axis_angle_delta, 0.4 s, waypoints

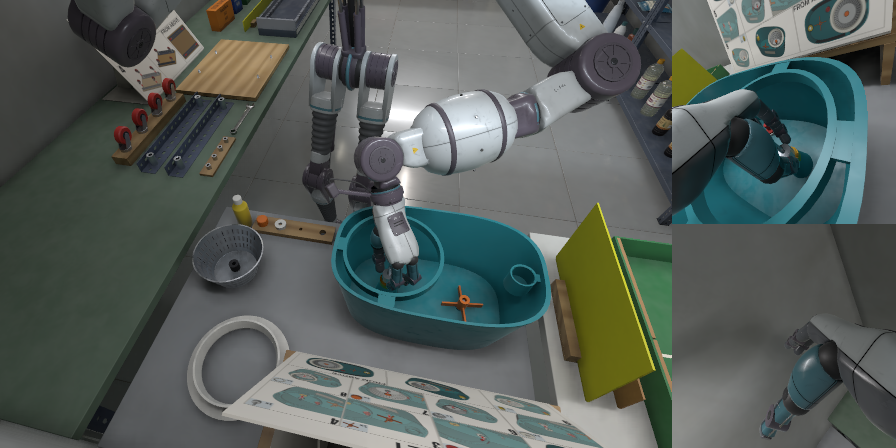R 726 -32 779, 68 60 -43, 70 -71 11, 119, tips 21 -14 152, 30 130 154, 6 130 155. L 568 326 87, 2 -1 -100, -64 -77 0, 22, tips 29 -37 153, 31 -83 155, 1 -75 154. Camera 973 385 749, -57 -26 -78, -38 92 -2

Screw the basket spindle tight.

right position: 0.0 0.0 0.0; thumb: 0.0 0.0 0.0
left position: 0.0 0.0 0.0; gripper: 0.3; thumb: -0.4 -0.9 -0.1; index: -0.1 0.8 -0.1; middle: 0.5 0.5 0.0
